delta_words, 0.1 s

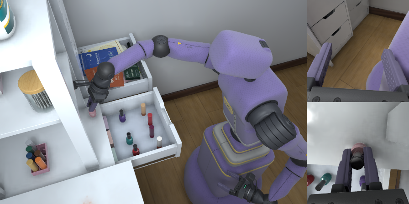R -249 831 612, -44 87 -23, -46 0 89, 15. L 286 1073 413, -77 22 60, 63 24 74, 68. Camera 1610, -1 80 61, 100 1 0

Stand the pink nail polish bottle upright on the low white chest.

R down 1 tipaway 0 close 15 L right 0
